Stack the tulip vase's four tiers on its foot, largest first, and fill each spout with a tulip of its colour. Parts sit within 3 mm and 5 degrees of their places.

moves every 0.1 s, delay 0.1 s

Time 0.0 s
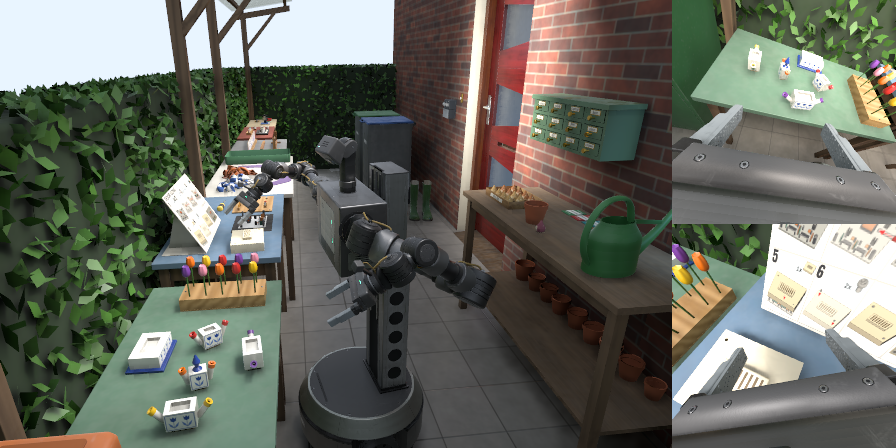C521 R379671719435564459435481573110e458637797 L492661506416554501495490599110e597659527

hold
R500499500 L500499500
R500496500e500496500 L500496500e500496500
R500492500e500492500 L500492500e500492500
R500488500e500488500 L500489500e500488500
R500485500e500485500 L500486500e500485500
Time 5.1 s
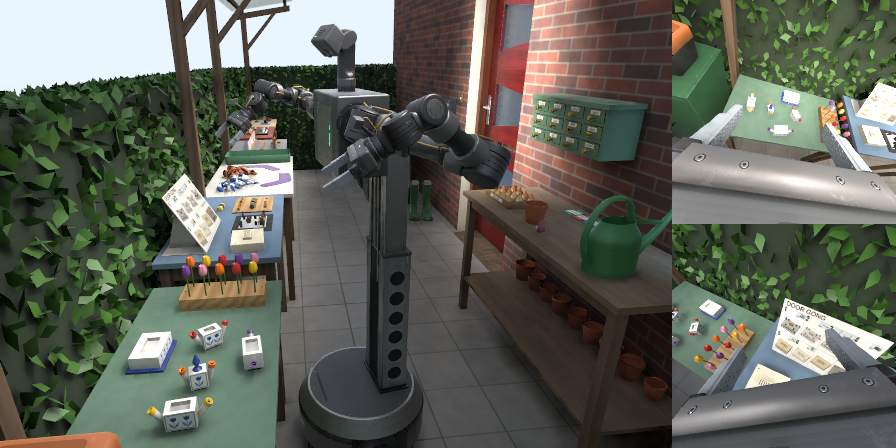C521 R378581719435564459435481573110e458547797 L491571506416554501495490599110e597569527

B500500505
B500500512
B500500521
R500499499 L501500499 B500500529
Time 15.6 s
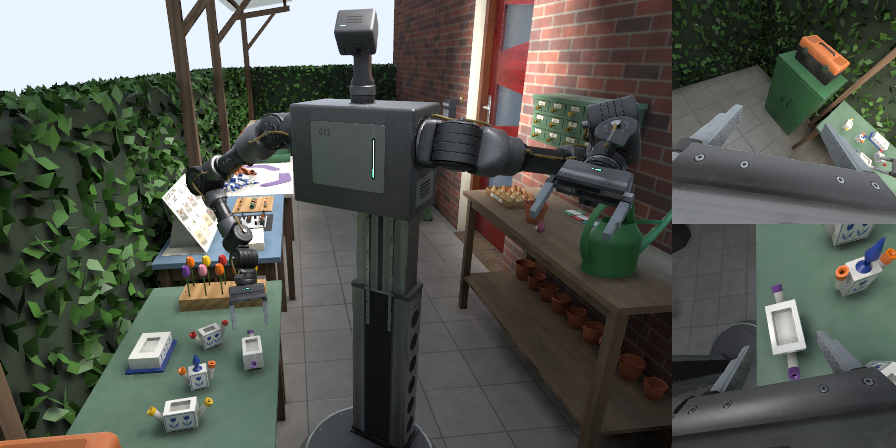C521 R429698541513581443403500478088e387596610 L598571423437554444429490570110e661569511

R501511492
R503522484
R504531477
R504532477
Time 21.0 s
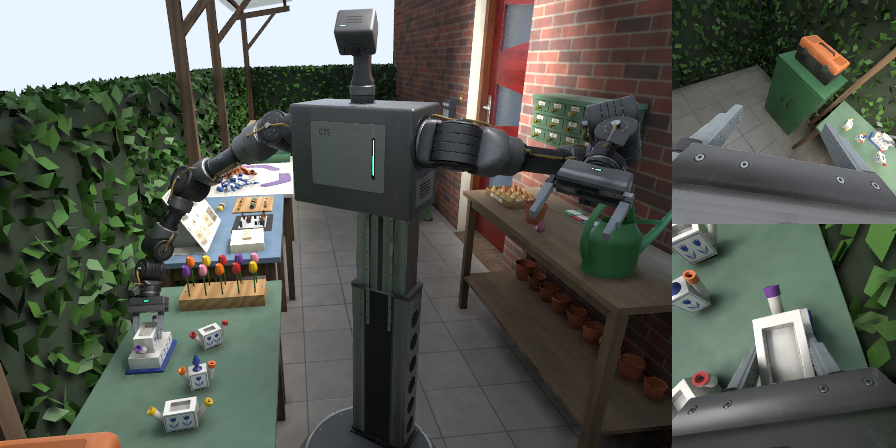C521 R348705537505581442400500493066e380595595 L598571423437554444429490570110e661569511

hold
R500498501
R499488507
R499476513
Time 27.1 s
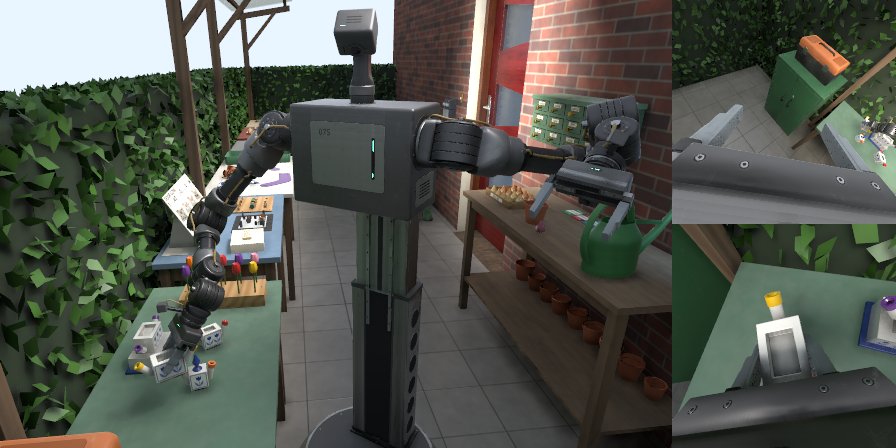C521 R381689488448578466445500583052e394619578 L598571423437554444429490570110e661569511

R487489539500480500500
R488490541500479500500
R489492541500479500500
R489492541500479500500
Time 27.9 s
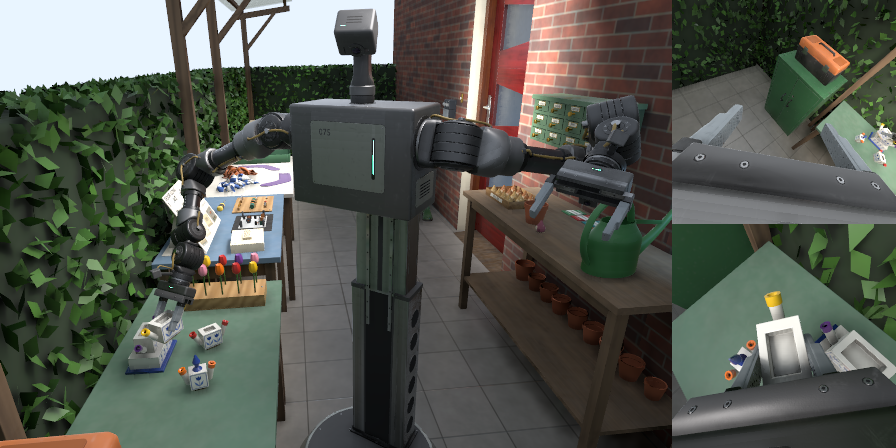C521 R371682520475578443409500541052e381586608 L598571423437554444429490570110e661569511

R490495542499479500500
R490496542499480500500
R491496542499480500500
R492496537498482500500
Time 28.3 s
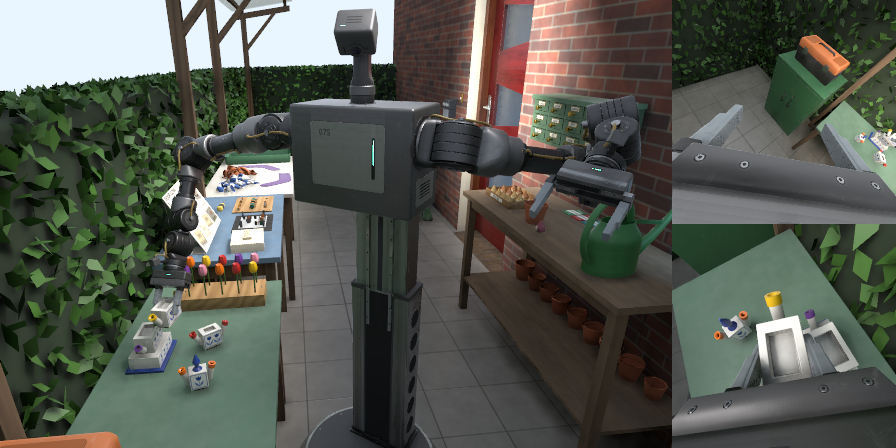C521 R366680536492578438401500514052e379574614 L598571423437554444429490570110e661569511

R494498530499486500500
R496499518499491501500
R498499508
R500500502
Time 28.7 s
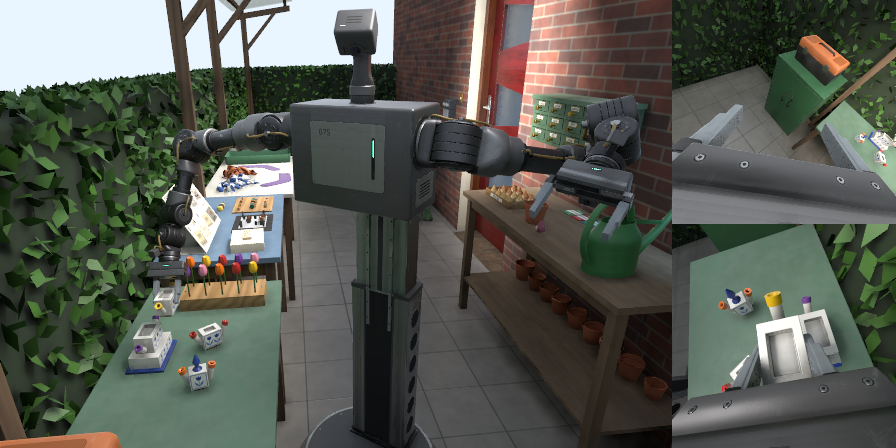C521 R363679548504577436400500494052e379569616 L598571423437554444429490570110e661569511

hold
hold
hold
R490500492
R479502484500500499500
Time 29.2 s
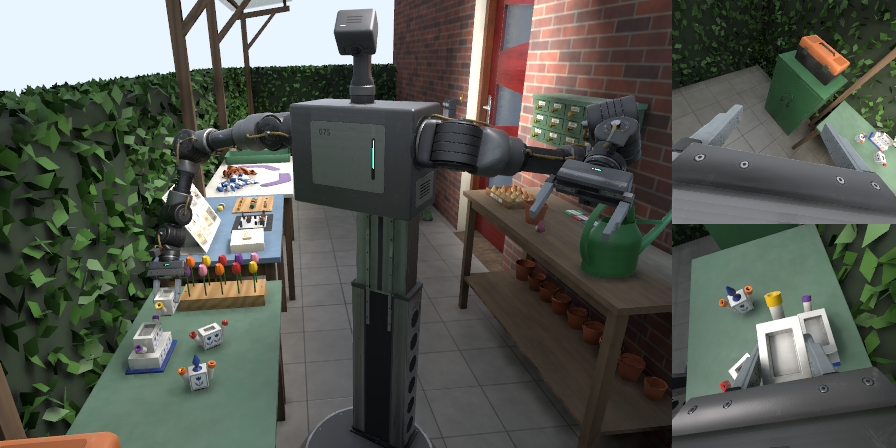C521 R363680549504577436400500493052e379569616 L598571423437554444429490570110e661569511

R469504476501500499500
R467508474
R473515478
R483520486
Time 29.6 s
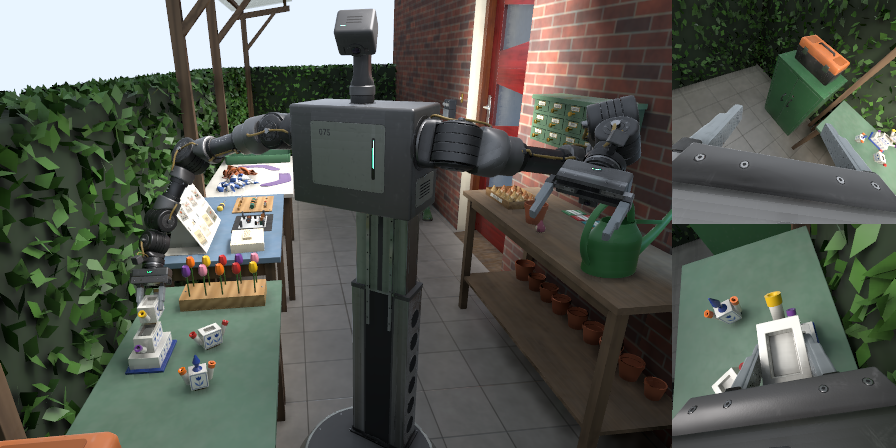C521 R351682539505577436400501493052e378576611 L598571423437554444429490570110e661569511

R493519495
R497514499
R500511501
R501510500
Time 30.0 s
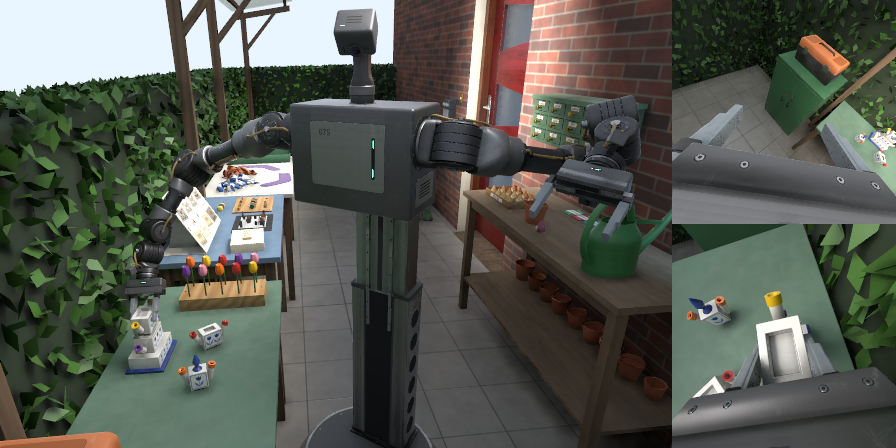C521 R348689537505577436400501493052e379585606 L598571423437554444429490570110e661568511

hold
R500502500
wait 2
R500500501501500500524
hold
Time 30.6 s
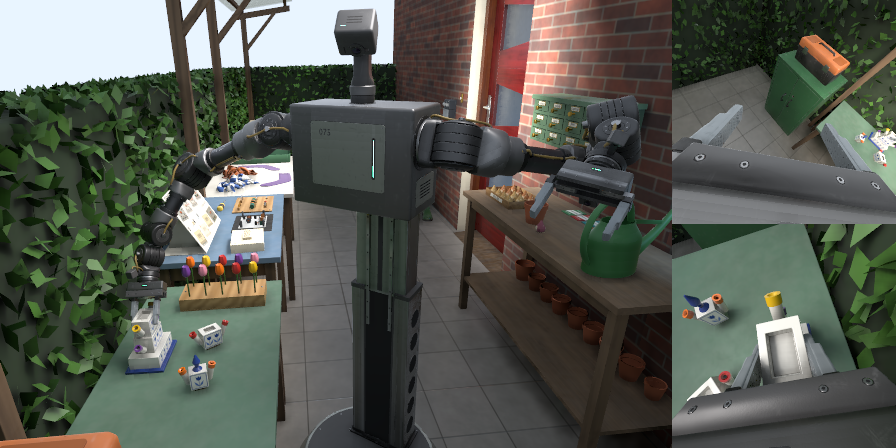C521 R348691537505577436400500493052e379587604 L598571423437554444429490570110e661569511

hold
hold
hold
hold
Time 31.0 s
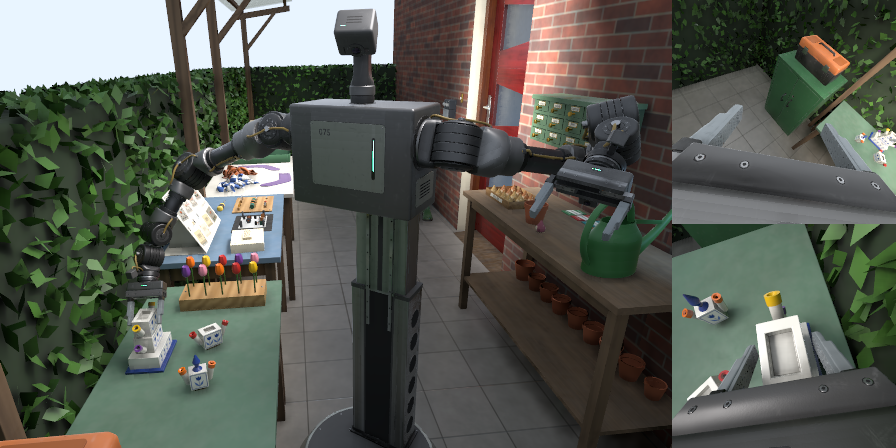C521 R348691537505577437400500493076e379587604 L598571423437554444429490570110e661569511

R500494503
R499484510
R500473517
R501465521499501500500
R508468520500505499500
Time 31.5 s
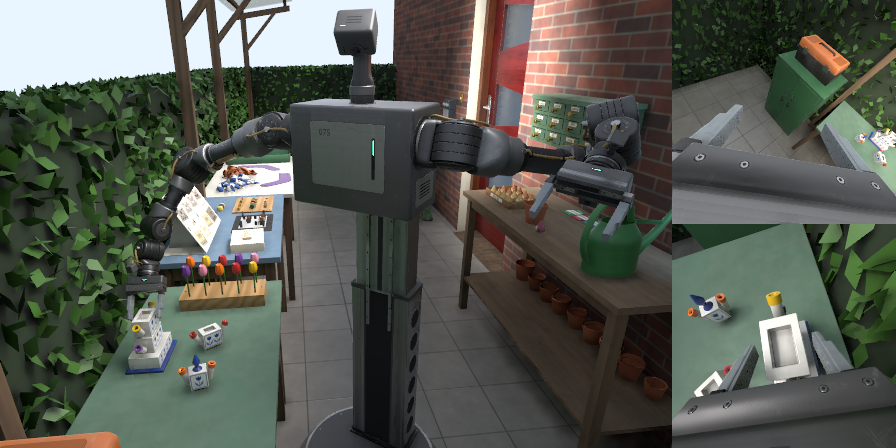C521 R348686540505578437400500493076e379581608 L598571423437554444429490570110e661569511

R518477516500510499500
R528489511501514499500
R533498509501517500500
R535506508501519500500
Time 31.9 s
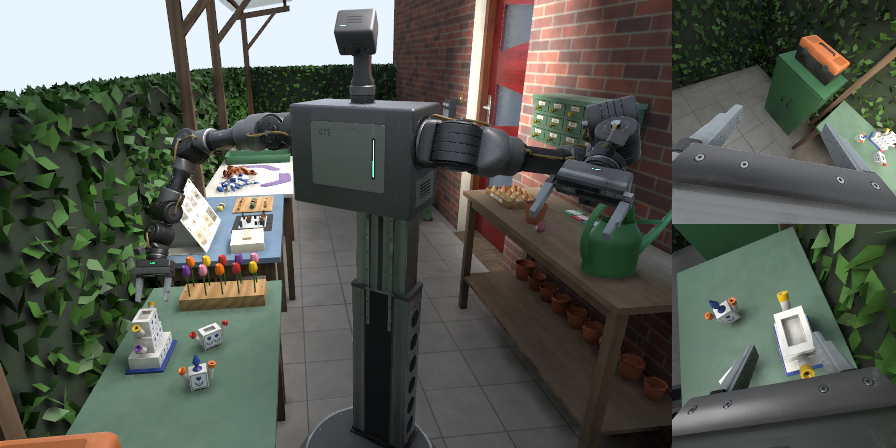C521 R354676547498578437400501505076e378567616 L598571423437554444429490570110e661569511

R536511509501520499500
R536515509501520499500
R536517509501520499500
R536519509501519500500
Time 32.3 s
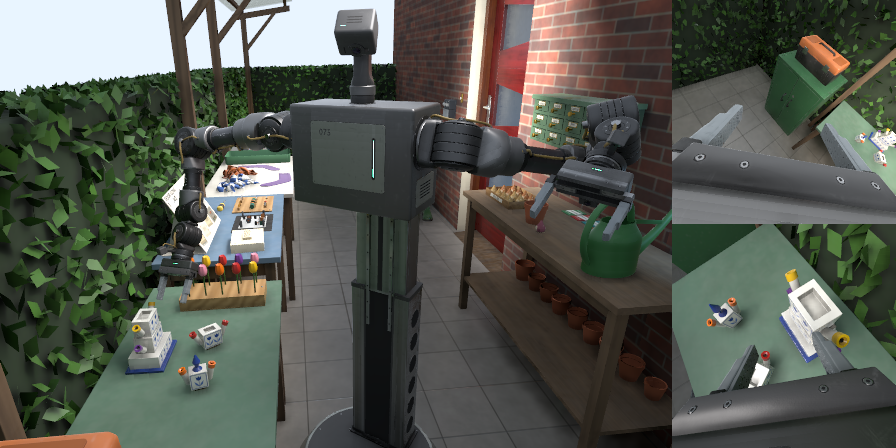C521 R368680551482579441405501531076e380567618 L598571423437554444429490570110e661569511

R536520509501519500500
R537521510501519500500
R537521510501520500500
R537521510501520500500
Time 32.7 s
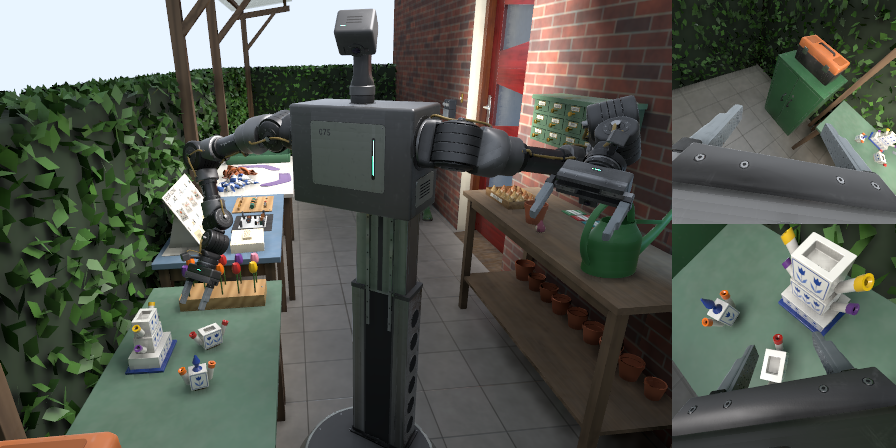C521 R382687555468580449416501555076e385579620 L598571423437554444429490570110e661569511

R536521509501519500500
R532519509501516499500
R526515507501513499500e523531500
R515510505501508500500
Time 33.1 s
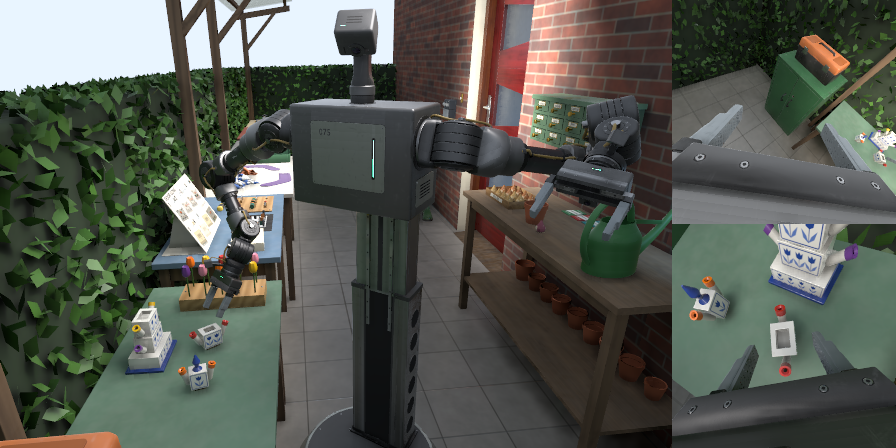C521 R396696559457581460433501574076e396596623 L598571423437554444429490570110e661568511

R507505501
hold
R500500500500500500500
hold
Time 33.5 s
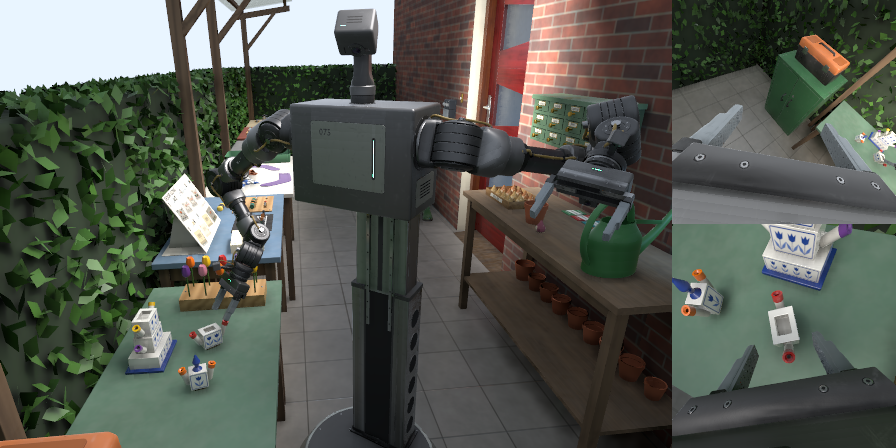C521 R400698560454581464438500579076e400601623 L598571423437554444429490570110e661569511

R499501499
R493511495
R486522490
R481530486
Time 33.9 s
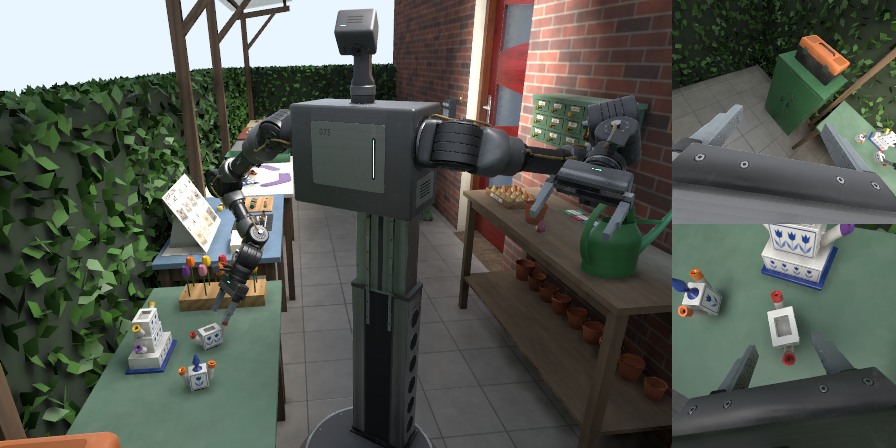C521 R399701559454581464439500579076e400602622 L598571423437554444429490570110e661569511

R479533485500501500500
R481530487
R485523490
R492513494
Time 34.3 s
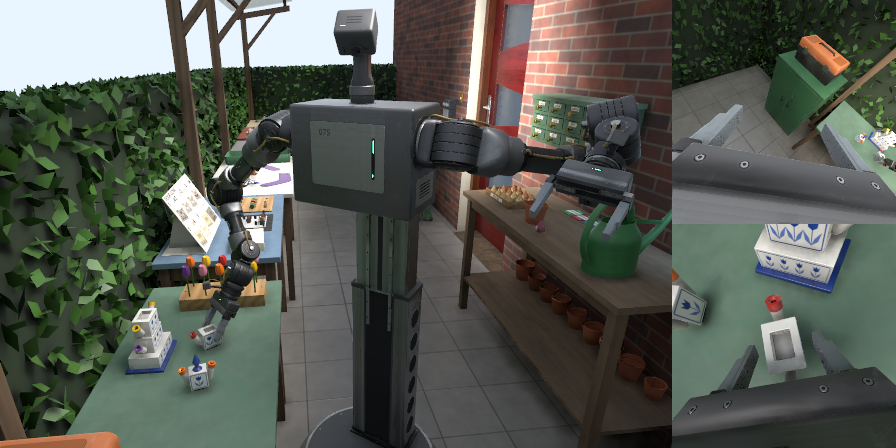C521 R391713554454581464439500579076e401608617 L598571423437554444429490570110e661569511

hold
hold
hold
R500500501500500500460
R500500500500500500460
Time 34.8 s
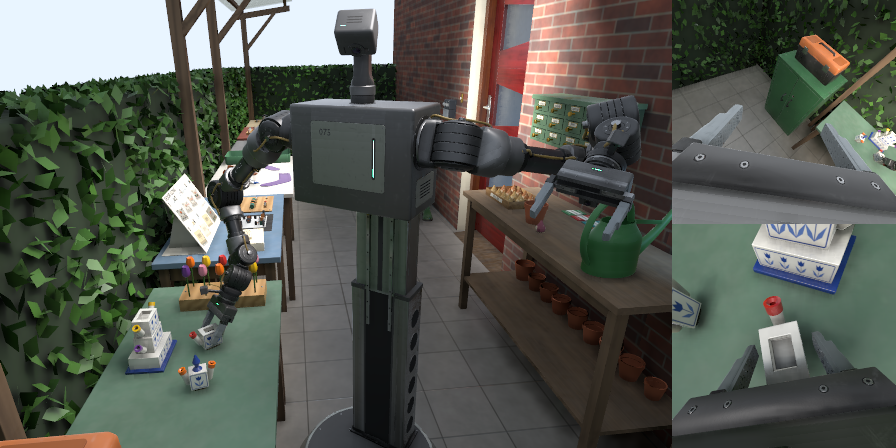C521 R390715552454581464439500579076e402610615 L598571423437554444429490570110e661569511

R500500500500500500460
R500500500500500500460
R500500500500500500460
R500500500500500500490
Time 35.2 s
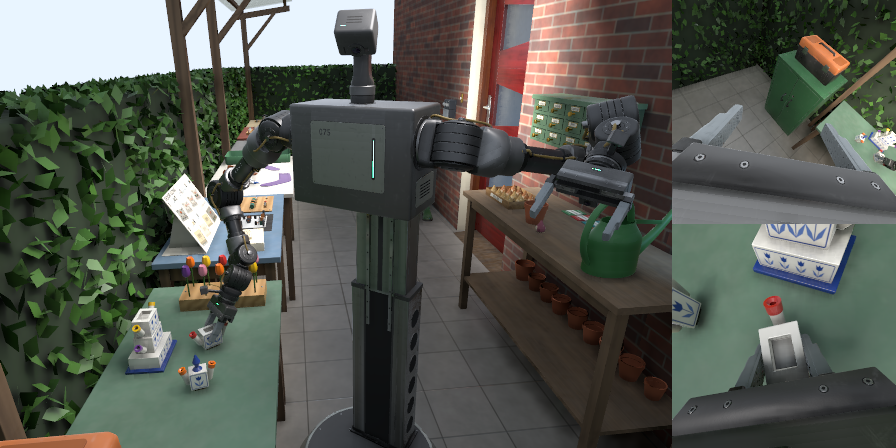C521 R390715553454581464439500579046e402610615 L598571423437554444429490570110e661569511

R500493500500500500490
R500480500500499500490
R496467499500496500500
R491459498500490500500
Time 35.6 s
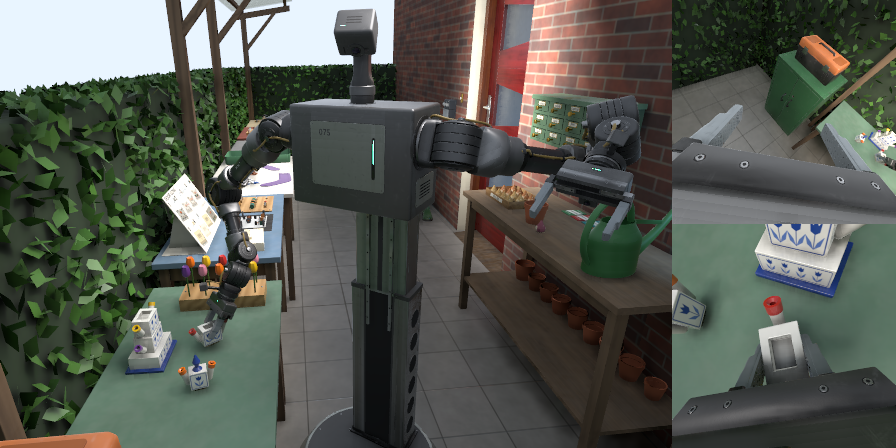C521 R390710552454581464438500579046e400608616 L598571423437554444429490570110e661569511

R485460497500485500500
R482466497500482500500
R481471496499481500500
R481473496499480500500
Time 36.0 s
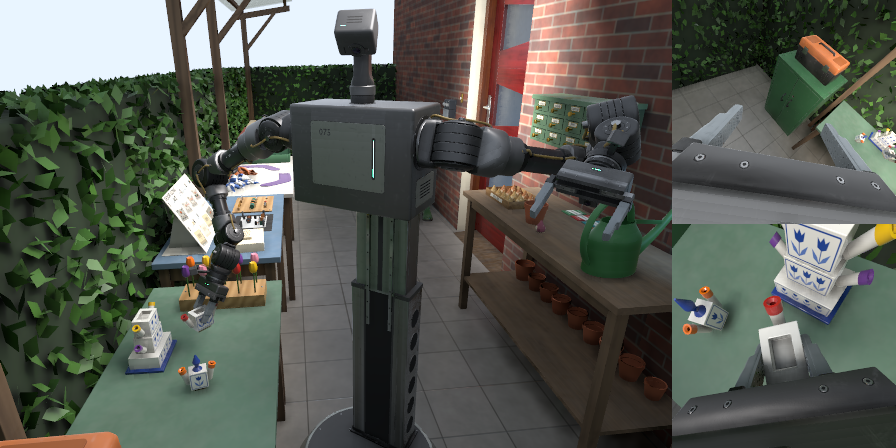C521 R384696551462581456424500565046e390592618 L598571423437554444429490570110e661569511

R481473497500480500500
R482473497500480500500
R482472497500480500500
R482473497500480500500
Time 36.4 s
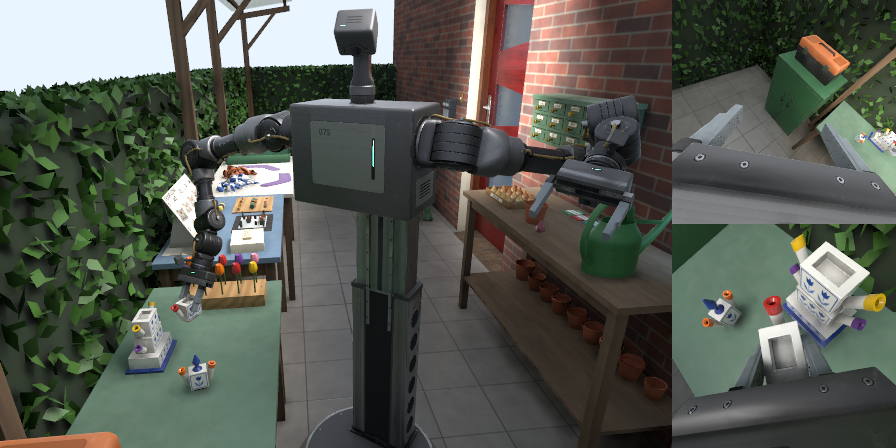C521 R377685550476581447409500542046e383577618 L598571423437554444429490570110e661569511

R481473497500480500500
R482474498500480500500
R482474498500481500500
R482474498500481500500
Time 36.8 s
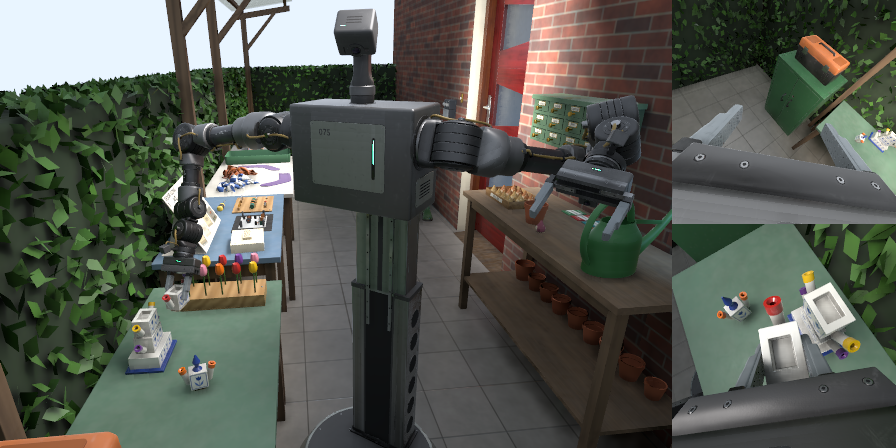C521 R370675549491581442401500516046e379564617 L598571423437554444429490570110e661569511

R485477499500483500500
R488482499500487500500
R493489499500492500500
R496494499
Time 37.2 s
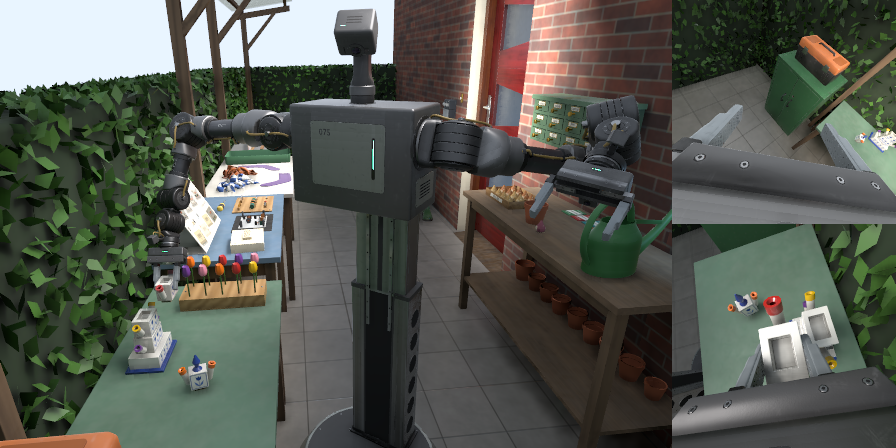C521 R364667548503581441400500495046e378556617 L598571423437554444429490570110e661569511

hold
hold
R490501493
R478502486
R468504479
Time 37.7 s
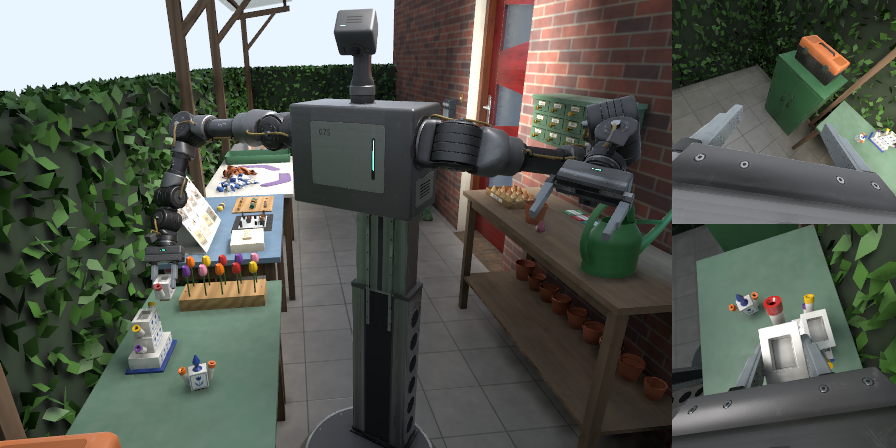C521 R363666547504581442400500493046e378556617 L598571423437554444429490570110e661569511

R466508478
R472515481
R482521488
R492520495
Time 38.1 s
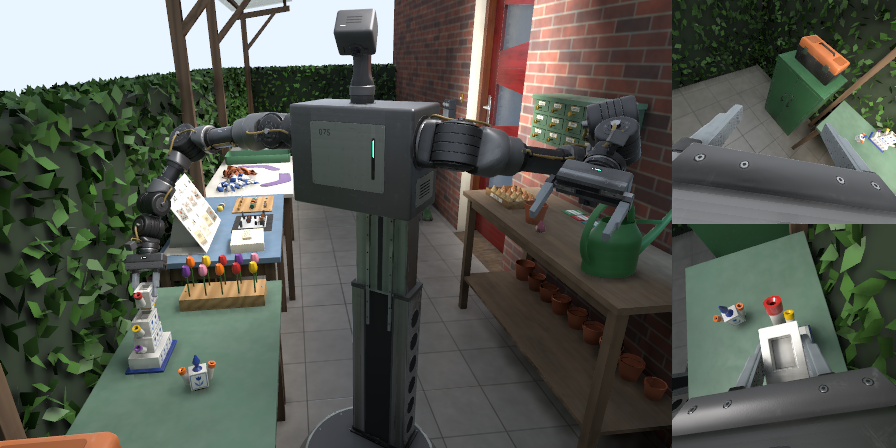C521 R351670539504581441400500493046e377567613 L598571423437554444429490570110e661569511

R497514499
R500510501
R501509500
R500506500
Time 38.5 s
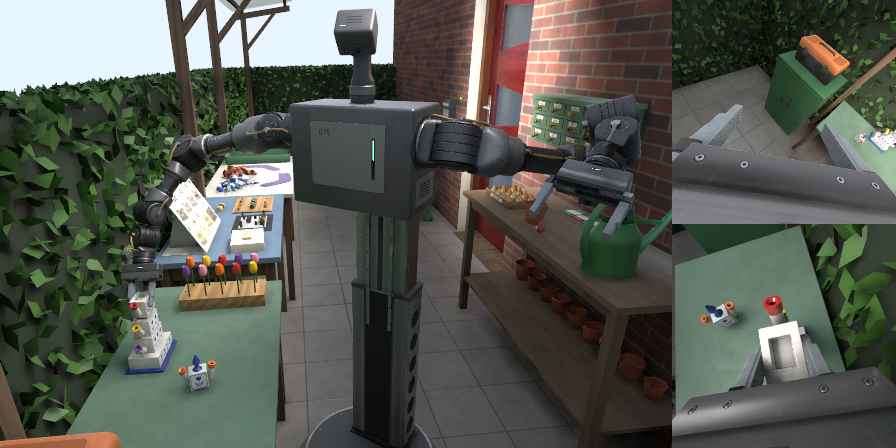C521 R348676537504581441400500493046e377574610 L598571423437554444429490570110e661568511

hold
hold
hold
R500501500500500500524
hold
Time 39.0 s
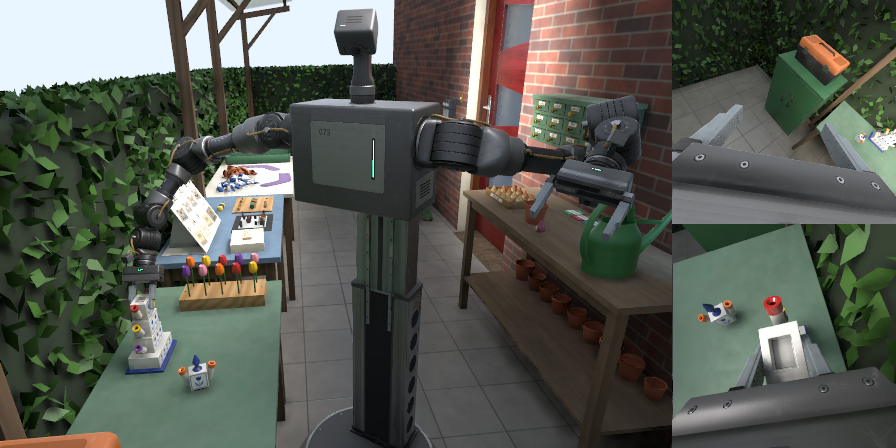C521 R348678537504581441400500493046e377575610 L598571423437554444429490570110e661569511

hold
R500500500
hold
hold
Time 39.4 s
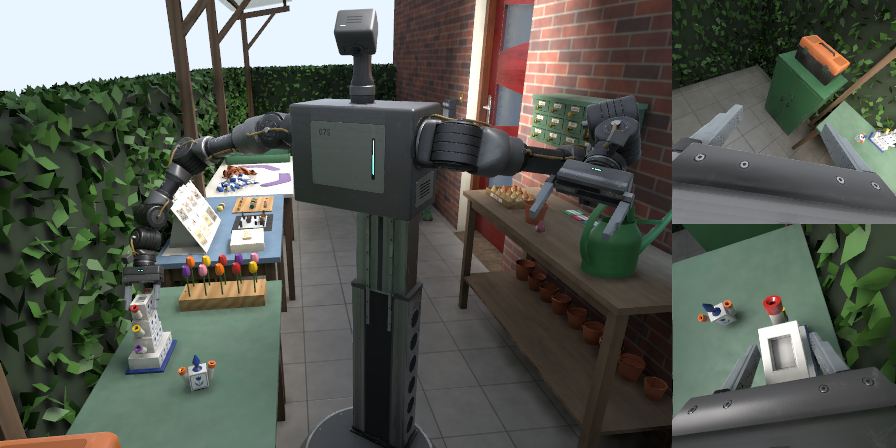C521 R348678537504581441400500493070e378576610 L598571423437554444429490570110e661569511

R500493503
R500481510
R500470515501500500500
R500465518501501500500
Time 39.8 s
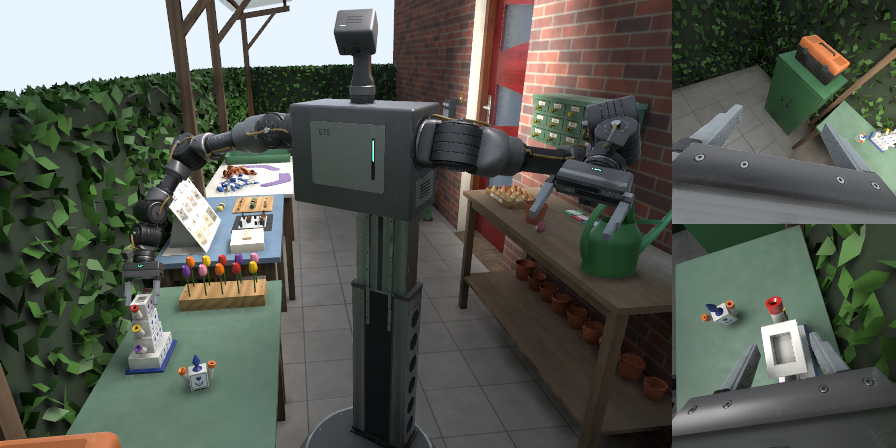C521 R348674540504581442400500493070e377572611 L598571423437554444429490570110e661569511

R503467513502504500500
R506474506504510499500
R511483496506514499500
R514489490507517499500
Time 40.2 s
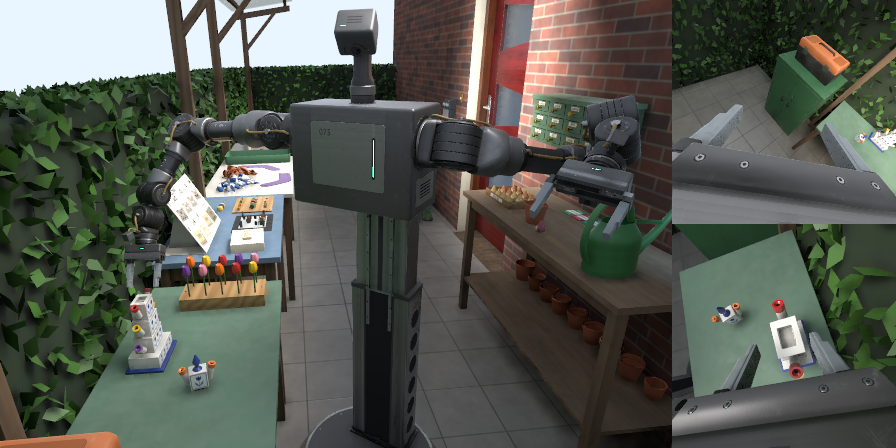C521 R350662544499583445400500502070e377557615 L598571423437554444429490570110e661569511

R517493488507518499500
R519497487506519499500
R523501486505520500500
R527505485505520500500
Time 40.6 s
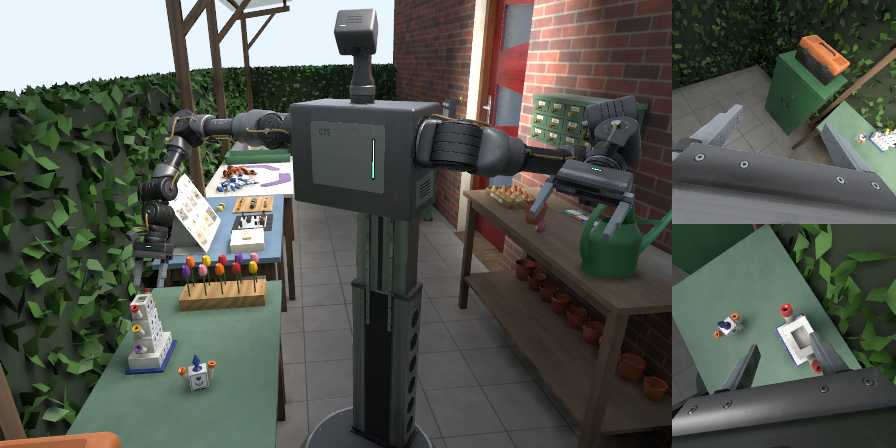C521 R357660539487588454404500527070e377554616 L598571423437554444429490570110e661569511

R531509484504520500500
R533513483503520500500
R537518482502520500500
R539522482502520500500
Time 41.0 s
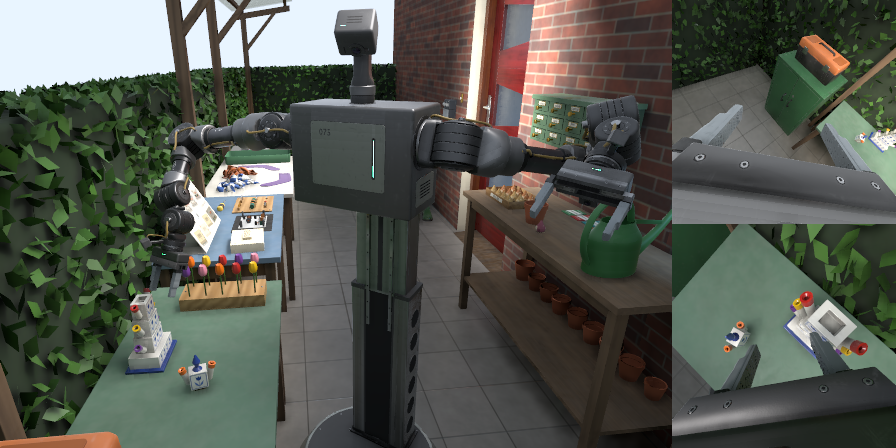C521 R369664533476590464415498552070e376565613 L598571423437554444429490570110e661569511

R542526481501520500500
R544529480500519501500e509561468
R543531480499519502500
R542532478498519503500
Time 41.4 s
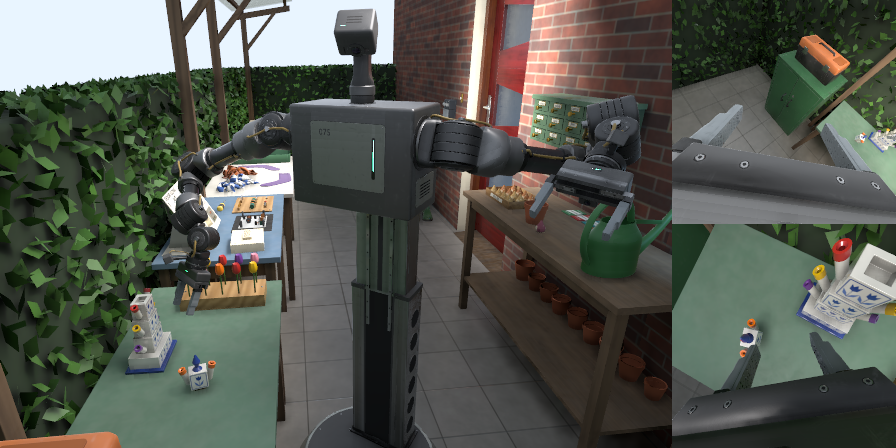C521 R386674526467590472432497573070e379587604 L598571423437554444429490570110e661568511

R539533477497518504500
R536534476496518505500
R530533477496516507500
R520528479496513508500
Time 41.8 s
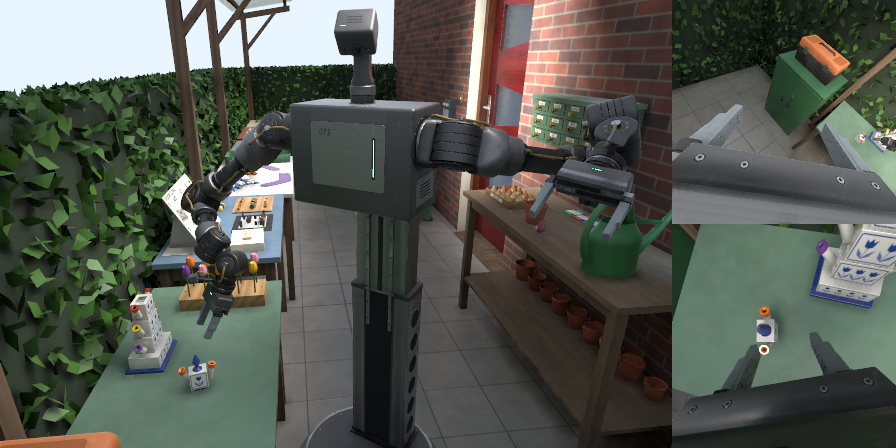C521 R402687517456587478452498588070e388609590 L598571423437554444429490570110e661568511

R511524481495510509500
R508522484495508508500
R505518486496506507500
R503513491498504505500
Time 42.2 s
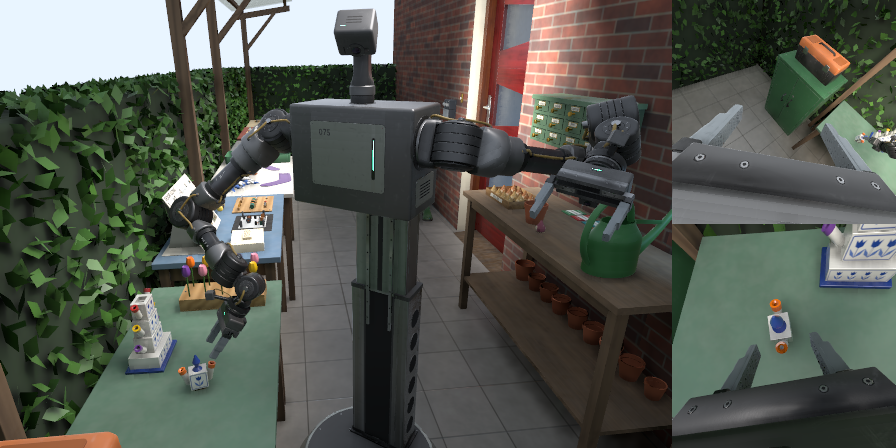C521 R406696509443579479465500594070e387612565 L598571423437554444429490570110e661568511

R502506496499502503500
hold
hold
hold
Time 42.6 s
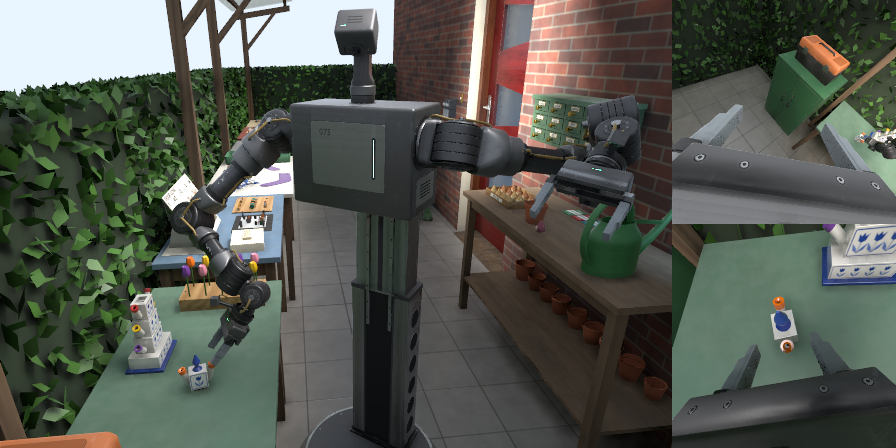C521 R407699508439577479467500595070e390614559 L598571423437554444429490570110e661568511

R491511498
R482522495
R475530493e498493473
R474531492e500494473
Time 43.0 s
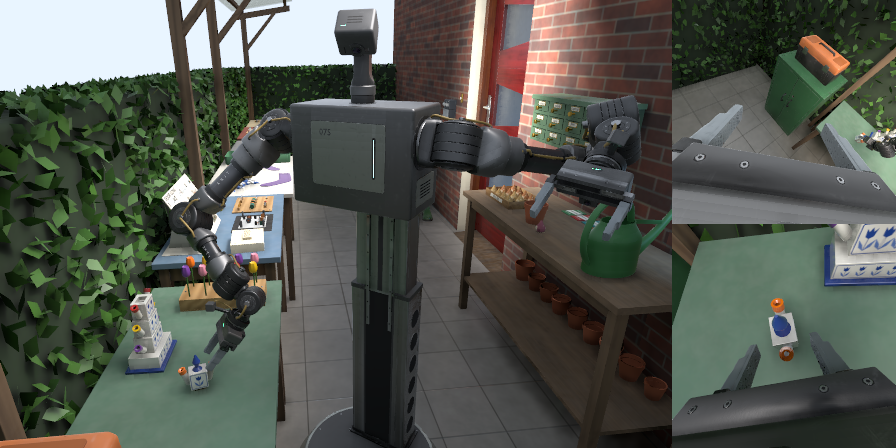C521 R403704506439577479467500594070e389613556 L598571423437554444429490570110e661569511

R476528493500499500500e502497479
R481522495
R490513498
hold
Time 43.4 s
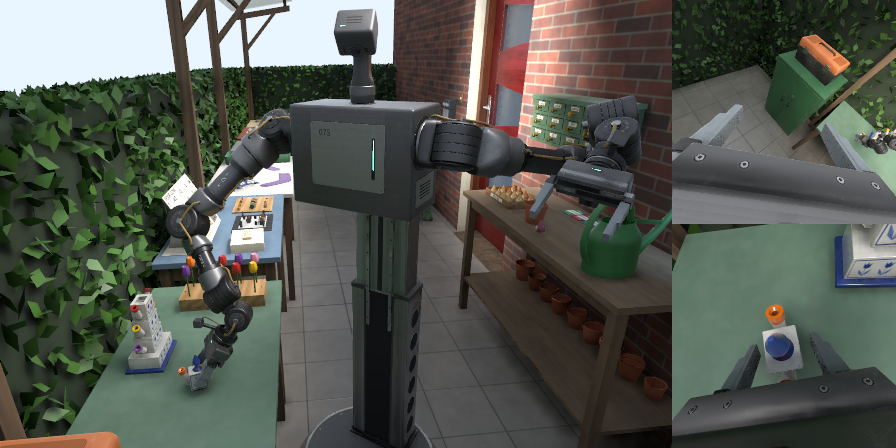C521 R394715504439577479466500594070e390612547 L598571423437554444429490570110e661569511

hold
hold
hold
R500500500500500500460
